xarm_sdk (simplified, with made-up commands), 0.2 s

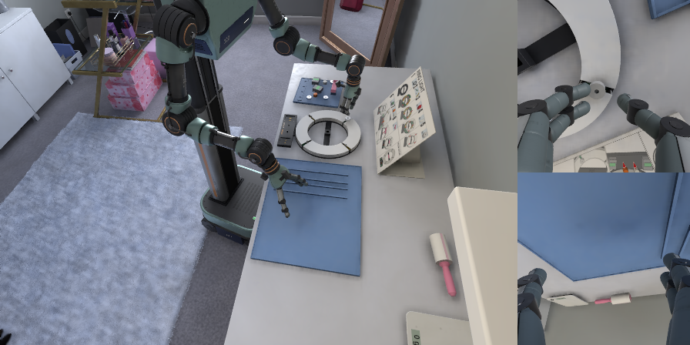R 471 -291 136, 55 0 -83, 0 100 0, 126, tips 0 -75 146, 12 74 147, -12 74 147. L 489 321 85, 1 0 -100, 25 97 1, 30, tips 0 24 146, 12 -23 147, -12 -23 147. Base. Camera 736 -923 1121, -35 54 -77, 89 46 -8
right.set_servo_cartesian([470.5, -290.6, 136.5, -179.9, 33.5, -179.9])
right.set_gripper_position(850)
right.move_thumb(0.0, -74.9, 145.6)
right.move_index(11.5, 73.7, 146.7)
right.move_middle(-11.5, 73.7, 146.7)
left.set_servo_cartesian([488.7, 321.1, 85.2, 179.7, 0.4, 165.5])
left.set_gripper_position(200)
left.move_thumb(0.0, 24.0, 146.0)
left.move_index(11.5, -22.6, 146.7)
left.move_middle(-11.5, -22.9, 146.8)
base.move(0.0, 0.0, 0.0)

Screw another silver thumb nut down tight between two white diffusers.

right.set_servo_cartesian([470.3, -290.5, 136.6, -179.9, 33.4, -179.9])
right.move_index(11.5, 73.6, 146.8)
right.move_middle(-11.5, 73.6, 146.8)
left.set_servo_cartesian([463.7, 361.3, 95.3, 179.6, 0.3, 189.0])
left.move_index(11.5, -22.7, 146.6)
left.move_middle(-11.5, -22.8, 146.8)
